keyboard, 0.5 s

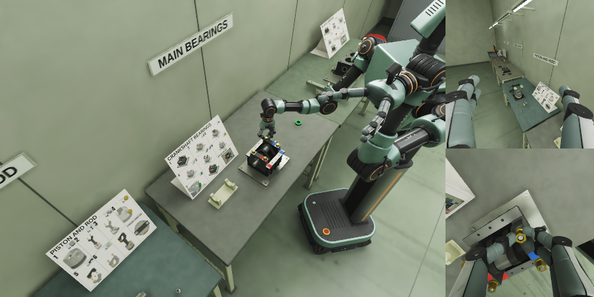R 178 1143 1028, 0 100 0, 94 0 35, 9, tips 0 -14 145, 12 13 146, -12 12 146. L 257 437 454, -90 17 -39, -39 6 92, 126, tips 0 75 145, 12 -74 147, -12 -74 147. Base. Camera 1315, -5 77 64, 100 7 0

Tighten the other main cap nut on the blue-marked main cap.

R> d1 q26 z8 thumb 0 -10 2 index 0 8 1 middle 0 8 1
